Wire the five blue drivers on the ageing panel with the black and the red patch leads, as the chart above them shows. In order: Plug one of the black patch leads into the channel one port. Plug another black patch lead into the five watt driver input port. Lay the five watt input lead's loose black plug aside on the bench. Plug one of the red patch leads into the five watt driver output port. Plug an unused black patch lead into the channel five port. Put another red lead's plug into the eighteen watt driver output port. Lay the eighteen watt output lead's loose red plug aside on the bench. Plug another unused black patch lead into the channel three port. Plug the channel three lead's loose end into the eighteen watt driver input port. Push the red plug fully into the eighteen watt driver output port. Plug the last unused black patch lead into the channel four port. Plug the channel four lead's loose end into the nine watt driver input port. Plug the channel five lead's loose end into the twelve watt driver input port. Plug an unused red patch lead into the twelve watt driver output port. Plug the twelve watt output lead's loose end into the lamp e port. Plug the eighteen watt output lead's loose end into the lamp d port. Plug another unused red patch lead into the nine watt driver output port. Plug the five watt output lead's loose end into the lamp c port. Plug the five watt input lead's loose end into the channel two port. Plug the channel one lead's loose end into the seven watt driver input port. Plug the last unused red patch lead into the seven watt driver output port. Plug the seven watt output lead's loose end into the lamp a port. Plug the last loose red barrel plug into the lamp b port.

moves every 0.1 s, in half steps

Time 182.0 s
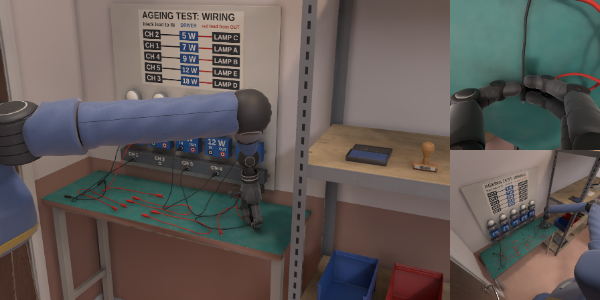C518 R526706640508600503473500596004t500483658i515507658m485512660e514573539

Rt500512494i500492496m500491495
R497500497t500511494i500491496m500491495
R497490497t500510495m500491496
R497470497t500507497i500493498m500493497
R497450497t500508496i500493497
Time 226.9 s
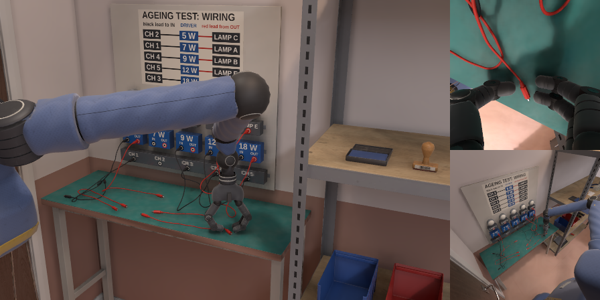C518 R504705627501600491599500513030t500473659i515526660m485526660e512563541

R498508499
R498506499
Rt500506500i500497501m500495500
Ri500497502
Rm500495500
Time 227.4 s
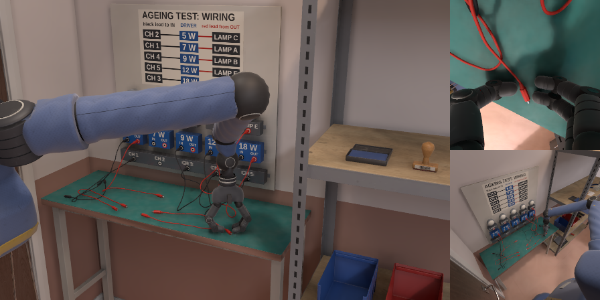C518 R504706627501600492599500513026t500476658i515525658m485524660e512563541

Ri500497502
Ri500497502
Ri500497502
Rt500502499i500499501m500496499
Rt500506497i500496499m500493497
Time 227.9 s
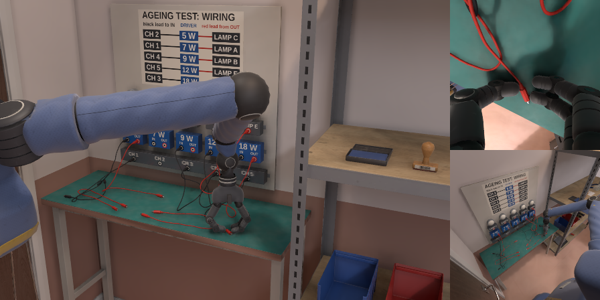C518 R504706627501600492599500513017t500480657i515521658m485518660e512563541

Rt500510495i500493498m500490496
Rt500509496i500493498m500491496
R495494497i500494500m500493498
R495484497t500505498i500496500m500493498
R498466499t500507497i500496500m500493498
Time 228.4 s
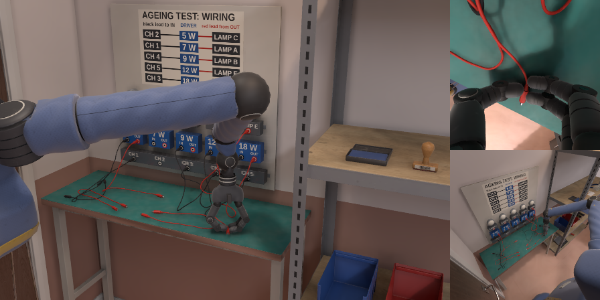C518 R503705627501600492599500513003t500486656i515513656m485512658e512563541

R498450499t500508497i500496500m500492498
R496448499t500505499i500498501m500494499
R498462501t500504499
R498478501
R498490499i500499500m500495498
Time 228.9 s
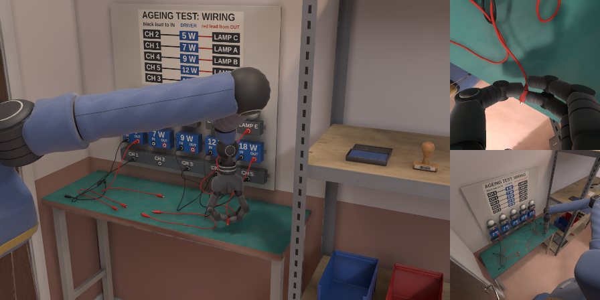C518 R503695627501600492599500513003t500487657i515512658m485512659e512559538

Rt500504498
hold
hold
R498476499499504498500
R498452501499512498500e498482492
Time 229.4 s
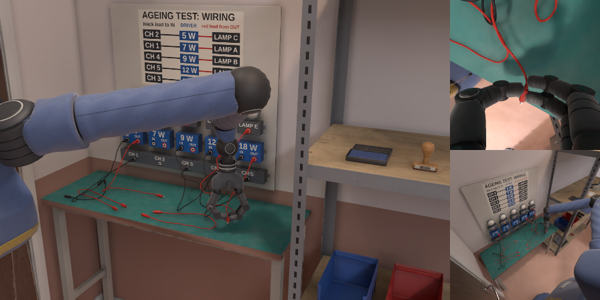C518 R504693627501600491599500512003t500487657i515512658m485512659e512559537

R495420504501534498500e497472482
R493398506503556495500i500498499m500494498e496474480
R487398518503572495500e495474495
R480414533503582495500t500506497i500496499m500493497e494476514
R476430548503586495500t500508496i500495498m500492496e491478534
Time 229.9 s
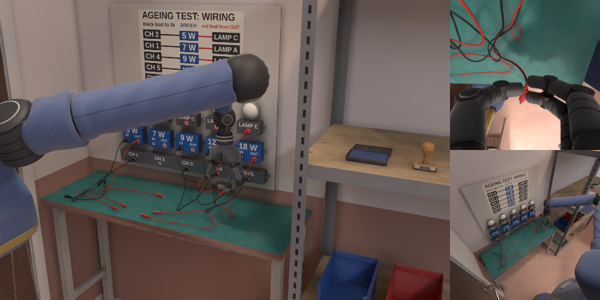C518 R501668633501600494587496450002t500487658i515511658m485512660e511550534

R472442556503586495500t500510495i500494498m500490496e490480544
R469444561503588497500t500511494i500494497m500489495e489482549
R471444558503588497500i500494497
R470446554503586497500t500511493m500488494
R470446556503588497500
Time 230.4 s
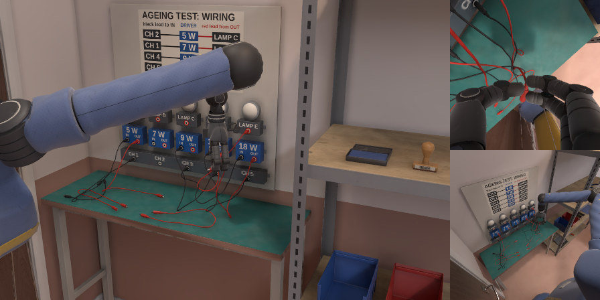C518 R494655648501600496528496404001t500488658i515510659m485512660e508545546

R471446558503586497500e485484550
R469446559503588497500e484480546
R470446556504586499500e483482544
R470448554504584499500e475464544
R472450556504582499500e473462545
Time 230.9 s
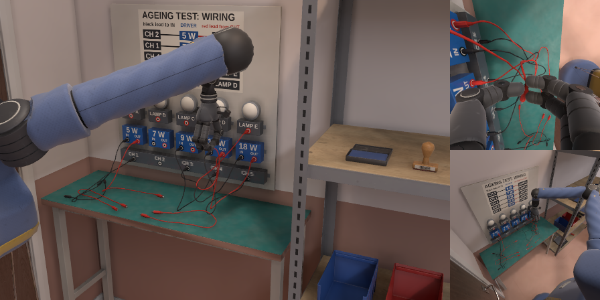C518 R486639666501600499441500419001t500488658i515510659m485512660e502537559

R474448555504582499500e477474544
R479454556504584501500e467456545
R491468555504586501500e462448542
R501476554504586501500e472472539
R509486547504582501500e477482536
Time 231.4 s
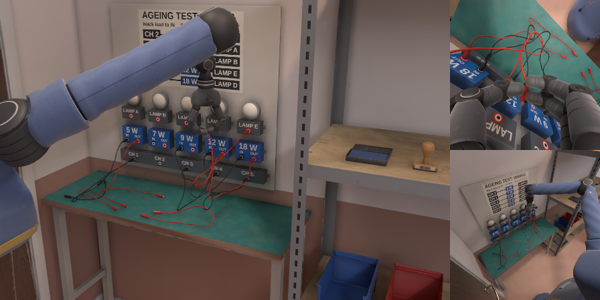C518 R484631682501600501401501488001t500488658i515510659m485512660e494526571

R515494539504574501500e485496529
R512496528504552501500e495508520
R507496517504528501500
R500494508502512499500
Rt500510494m500489495
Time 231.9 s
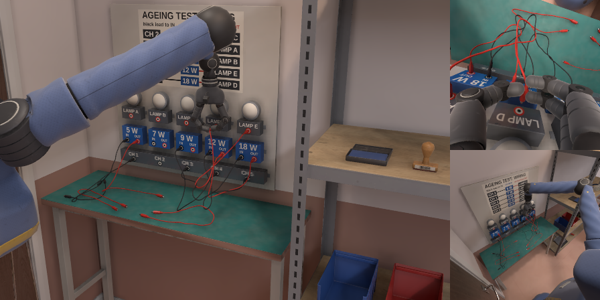C518 R487630688501600503403500522001t500488658i515510658m485512660e491525576

R496498499t500506497i500498499m500492497
Rt500505498i500499500m500493498
Ri500499499m500493497
hold
hold
hold
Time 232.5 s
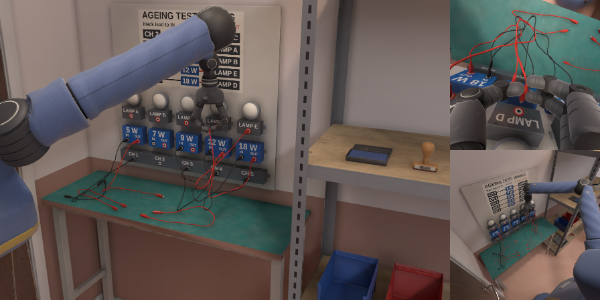C518 R487631688501600503402500522002t500487659i515511659m485512661e491525576

R499496502502500499500
R500496506504502499500
R503496510504502499500
R503496512506500498500
R503496512
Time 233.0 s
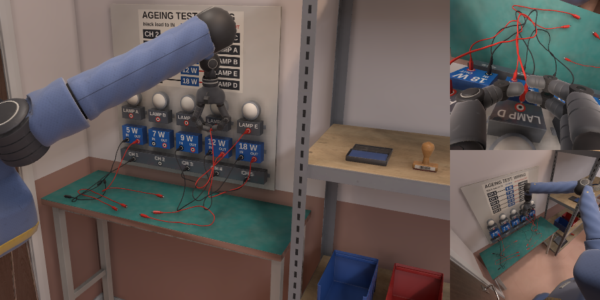C518 R488630690502600507403500523002t500487659i515511659m485512661e492526575

R503496510
R503496510
R503496512
R503496512
R504496513t500507496i500496498m500491496
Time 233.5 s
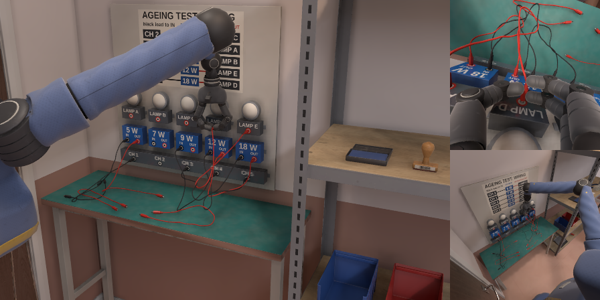C518 R489630693502600507403500523002t500487659i515511659m485512661e491526578

R504496513t500508495
R503498512t500509494i500495497m500489495
Rt500510494i500494497m500488494
Rt500511493i500493496
Rt500512492m500487493
